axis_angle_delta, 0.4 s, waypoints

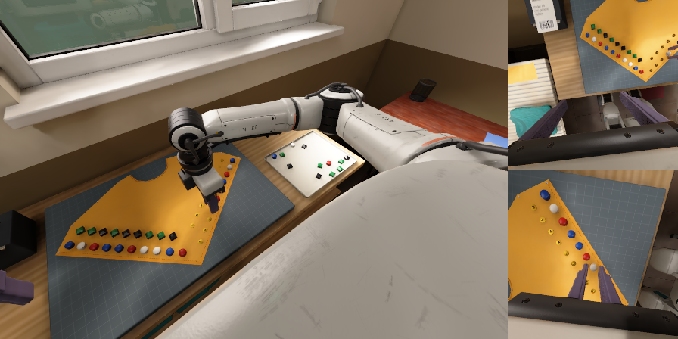R 427 -120 848, 0 0 -100, -100 1 0, 25. L 340 230 1041, 0 0 -100, 0 -100 0, 128. Base. Camera 132 -47 1322, 52 -39 -76, -60 -80 0

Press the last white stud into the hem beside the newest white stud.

right position: 0.7 -4.4 2.0; rotation: 0.00 0.00 -1.00 12.2
left position: 0.0 0.0 0.0
base: 0.0 0.0 0.0
